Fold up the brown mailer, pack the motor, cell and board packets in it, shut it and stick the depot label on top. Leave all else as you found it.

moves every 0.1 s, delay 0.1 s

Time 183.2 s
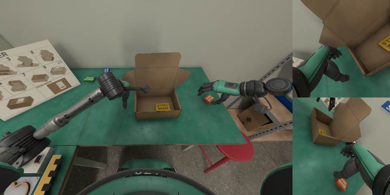C552 R581601326489597520420480556070t515505624i521589625m504589625r488590622l473588610e627552224 L474599324493600500500500400077t515500624i521407626m504407625r488407622l473405607e407582266 E500546

L465500535499501502500
L475499546499501503500
L481499550
L480499549501500502500
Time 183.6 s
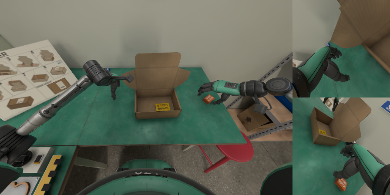C552 R581601326489597520420480556070t515505624i521589625m504589625r488590622l473588610e627552224 L461599340489599499499498400077t515500624i521407626m504407625r488407622l473405607e400577265 E500546

L474500545501501502500
L466499540501501502500
L459499535501501502500
L456500531501501502500
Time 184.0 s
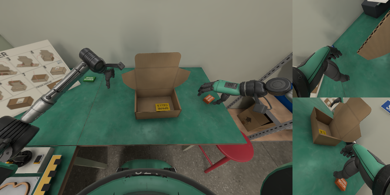C552 R581601326489597520420480556070t515505624i521589625m504589625r488590622l473588610e627552224 L448600359486599499498498400077t515500624i521407626m504407625r488407622l473405607e402574270 E500546

L454500528501500502500
L454499527501500502500
L453499527501501502500
L454499527501501502500
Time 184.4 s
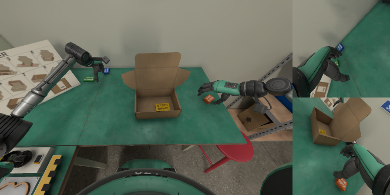C552 R581601326489597520420480556070t515505624i521589625m504589625r488590622l473588610e627552224 L428600371484599499497499400077t515500624i521407626m504407625r488407622l473405607e399569272 E500546

L454500527500501502500
L454499528500501502500
L455502527501501502500
L457509526501501502500
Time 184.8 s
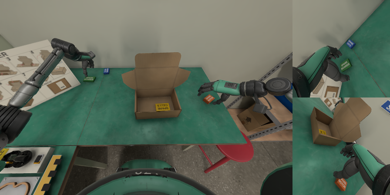C552 R581601326489597520420480556070t515505624i521589625m504589625r488590622l473588610e627552224 L408600384481598499495498400077t515500624i521407626m504407625r488407622l473405607e401564276 E500546

L465522521501500502500
L480538512
L493540504
L499523501
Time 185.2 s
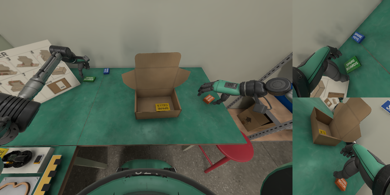C552 R581601326489597520420480556070t515505624i521589625m504589625r488590622l473588610e627552224 L396611391479598500495498400077t515500624i521407626m504407625r488407622l473405607e406562283 E500546

L501506500
hold
hold
L502513501500501500500
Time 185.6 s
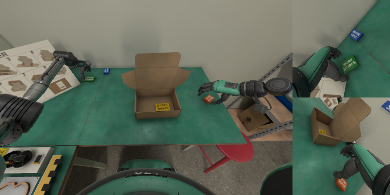C552 R581601326489597520420480556070t515505624i521589625m504589625r488590622l473588610e627552224 L396615391479598500495499400077t515500624i521407626m504407625r488407622l473405607e408563283 E500546

L503525503501502500500
L502525502
L500517501
L501509500
